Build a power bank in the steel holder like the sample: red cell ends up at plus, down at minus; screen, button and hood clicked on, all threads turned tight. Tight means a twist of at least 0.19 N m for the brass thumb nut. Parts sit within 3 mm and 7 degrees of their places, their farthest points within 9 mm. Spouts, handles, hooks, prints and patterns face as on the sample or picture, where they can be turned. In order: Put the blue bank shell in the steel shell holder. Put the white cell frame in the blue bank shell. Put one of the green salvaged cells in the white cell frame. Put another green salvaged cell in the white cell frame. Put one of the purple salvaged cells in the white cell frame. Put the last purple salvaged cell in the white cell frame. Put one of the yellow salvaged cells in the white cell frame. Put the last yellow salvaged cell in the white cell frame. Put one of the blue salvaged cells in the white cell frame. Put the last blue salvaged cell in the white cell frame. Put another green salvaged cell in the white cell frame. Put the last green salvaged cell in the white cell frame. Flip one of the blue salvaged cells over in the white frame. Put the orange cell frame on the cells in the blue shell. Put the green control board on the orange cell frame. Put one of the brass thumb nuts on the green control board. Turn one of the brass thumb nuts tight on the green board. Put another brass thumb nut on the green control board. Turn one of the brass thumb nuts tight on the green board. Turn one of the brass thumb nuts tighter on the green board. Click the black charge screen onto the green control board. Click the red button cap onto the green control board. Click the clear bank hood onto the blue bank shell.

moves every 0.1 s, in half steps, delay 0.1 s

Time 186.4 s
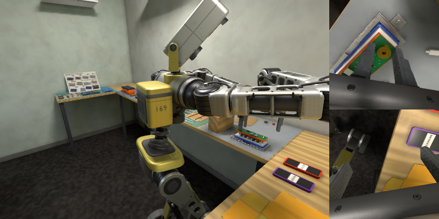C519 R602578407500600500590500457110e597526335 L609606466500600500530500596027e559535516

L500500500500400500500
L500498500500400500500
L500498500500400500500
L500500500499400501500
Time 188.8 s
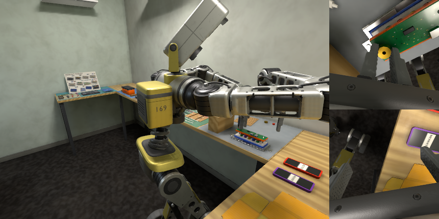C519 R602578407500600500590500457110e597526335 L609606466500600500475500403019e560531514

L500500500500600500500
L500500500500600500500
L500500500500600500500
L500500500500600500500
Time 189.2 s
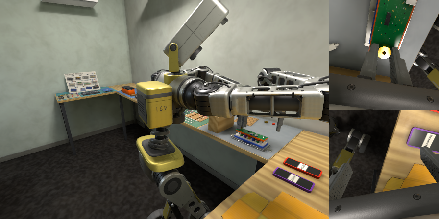C519 R602578407500600500590500457110e597526335 L609606466500600500415500447019e560532515

L500500500500600500500
L500500500500602500500e500498500
L500500500500602500500
L500500500500600500500
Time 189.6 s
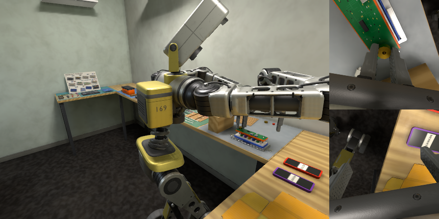C519 R602578407500600500590500457110e597526335 L609606466500600500402500521019e560533515

L500500500500600500500
L500500500500600500500
L500500500500600500500
L500500500500602500500
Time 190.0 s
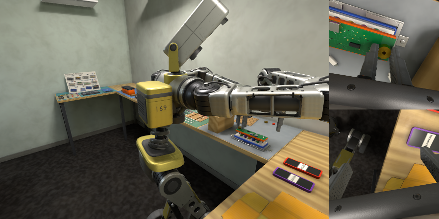C519 R602578407500600500590500457110e597526335 L609606466500600500443500582019e559534516

L500500500500602500500
L500500500500600500500
L500500500500600500500
L500500500500594500500
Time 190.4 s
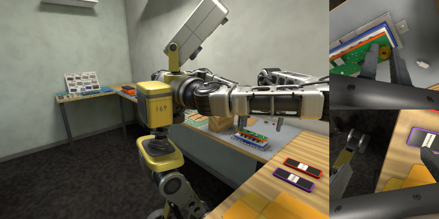C519 R602578407500600500590500457110e597526335 L609606466500600500516500599019e559535516

L500500500500558500500
L500500500500520500500
hold
hold
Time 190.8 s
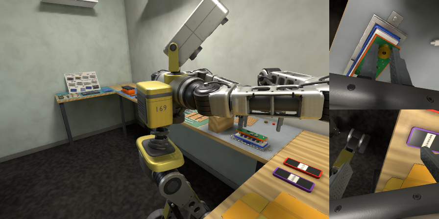C519 R602578407500600500590500457110e597526335 L609606466500600500558500582019e559536516

L500498500500458500510
L500498500500416500508e500492500
L500500500500400500500
L500500500500400500500
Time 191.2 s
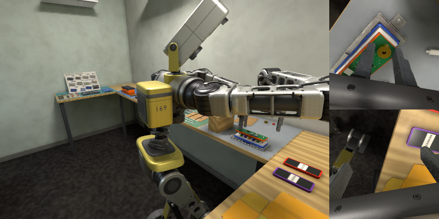C519 R602578407500600500590500457110e597526335 L609606466500600500530500595027e559535516

L500500500500400500500
L500500500500400500500
L500500500500398500500e501490496
L500500500500398500500
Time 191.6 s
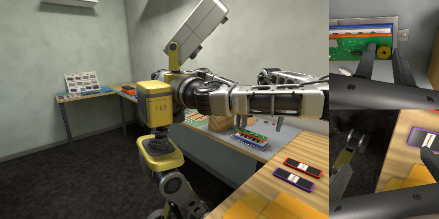C519 R602578407500600500590500457110e597526335 L609606466500600500456500590027e559535516

L500498500500400500500
L500498500500400500500
L500502500500400500500
L500502500500400500500
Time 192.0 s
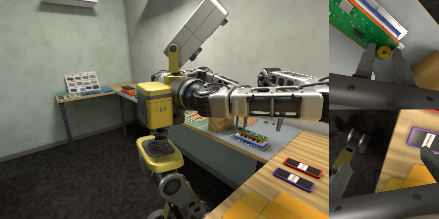C519 R602577407500600500590500457110e597527335 L609606466500600500406500534027e560533515

L499500501500400500500
L500500500500400500500
L500500500500398500500
L500500500500398500500
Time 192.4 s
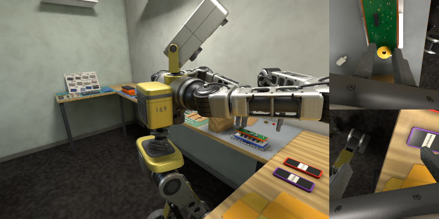C519 R602578407500600500590500457110e597527335 L609606466500600500408500460027e560533515

L500498500500400500500
L500498500500400500500e501484496
L500500500500400500500
L500500500500400500500
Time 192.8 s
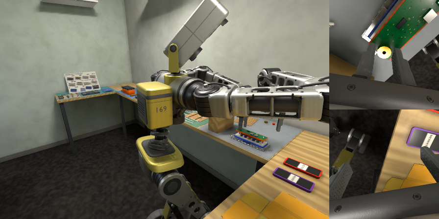C519 R602578407500600500590500457110e597526335 L609606466499600500462500408027e560531514

L499502499500400500500
L500500500500414500473
L500500500500484500500
L500500500500560500500
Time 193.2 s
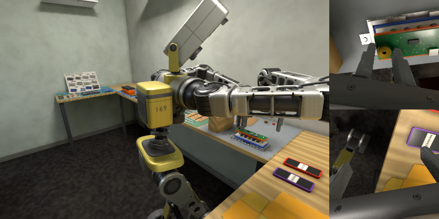C519 R602578407500600500590500457110e597526335 L609606466500600500532500405027e560529514

L500500500500594500500
L500500500500600500500
L500500500500600500500
L500500500500600500500
